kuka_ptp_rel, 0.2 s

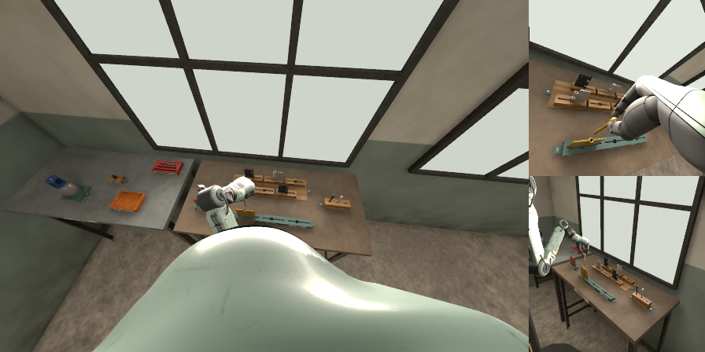R joints -18 -3 128 -39 -102 50, 489 8 1078, 5 -6 -100, 67 -74 8, 1, tips 20 40 149, 22 68 151, 8 53 76, -14 51 68. Torso joints 826. Base. Camera 100 -13 1795, 55 -11 -83, -19 -98 0

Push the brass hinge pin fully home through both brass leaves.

PTP_REL {A1 0.07, A2 -0.03, A3 0.05, A4 0.05, A5 0.03, A6 -0.04}
GRIP(0.4)
